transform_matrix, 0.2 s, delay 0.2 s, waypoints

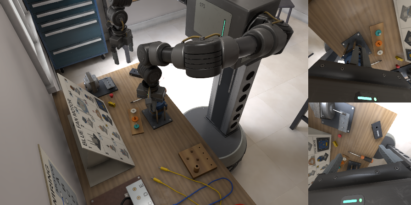R 468 -223 211, 0 0 -100, -89 -46 0, 110. L 497 79 120, 0 0 -100, 65 -76 0, 8. Base. Camera 819 681 895, -33 -59 -74, -85 53 -5
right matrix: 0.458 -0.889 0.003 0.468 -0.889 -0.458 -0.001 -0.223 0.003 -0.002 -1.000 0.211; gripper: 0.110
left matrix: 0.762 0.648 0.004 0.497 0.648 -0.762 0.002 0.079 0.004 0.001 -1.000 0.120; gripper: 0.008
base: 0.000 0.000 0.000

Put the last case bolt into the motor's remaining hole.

right matrix: 0.459 -0.888 -0.003 0.468 -0.888 -0.459 -0.006 -0.224 0.004 0.005 -1.000 0.212
left matrix: 0.769 0.640 -0.004 0.497 0.640 -0.769 0.003 0.079 -0.001 -0.005 -1.000 0.120; gripper: 0.013
base: 0.000 0.000 0.001
